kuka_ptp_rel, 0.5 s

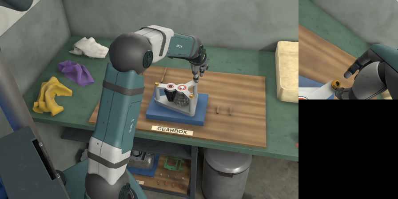R joints -25 23 101 19 0, 594 263 148, 0 0 -100, 91 42 0, 13, tips 15 27 124, 15 67 126, 6 43 74. Torso joints 540. Base. Camera -69 -478 930, 37 64 -67, 83 -55 -7

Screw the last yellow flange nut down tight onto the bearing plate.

PTP_REL {A1 -1.59, A2 -3.94, A3 5.98, A4 -2.19, A5 -0.19}
GRIP(11.1)
SET_thumb({thumb_x 1.7, thumb_y 1.9, thumb_z 0.3})
